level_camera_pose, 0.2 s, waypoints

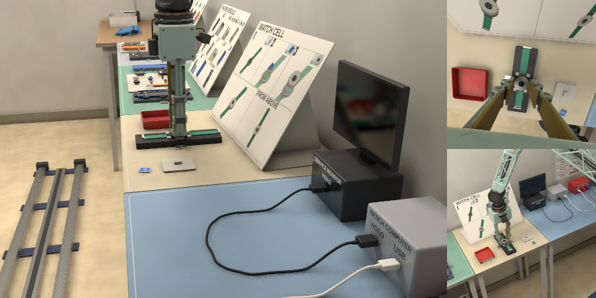R -113 364 1112, 0 100 0, 23 0 -97, 42. Base. Camera 414, 0 36 93, 100 0 0
R472591528500600500523500403042 B500500500

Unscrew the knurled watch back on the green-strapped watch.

R472591528500600500557500418033
